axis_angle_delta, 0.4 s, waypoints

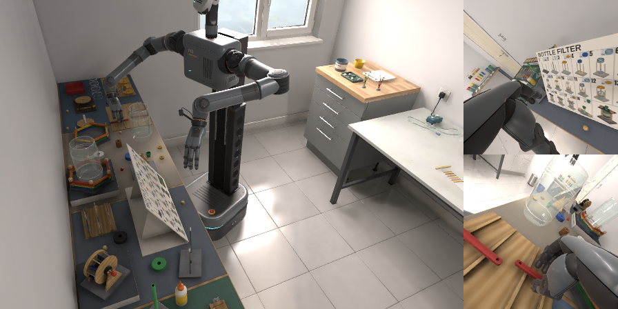R 358 -476 32, 0 -1 -100, 43 90 -1, 21, tips 16 28 124, 25 65 125, 6 65 125, -13 40 66. L 544 341 271, 0 1 -100, -87 -50 0, 96, tips 17 13 122, 29 -106 123, 6 -107 125, -18 -107 121. Base. Camera 1332 1135 1143, -64 -47 -61, -63 78 6

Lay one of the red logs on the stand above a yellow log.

right position: 0.0 0.0 -1.4; thumb: 0.0 0.0 -0.1; index: 0.0 0.0 0.0; middle: 0.0 0.1 -0.1; ring: 0.0 0.0 0.0
left position: 0.0 0.0 0.0
base: 0.0 0.0 0.0
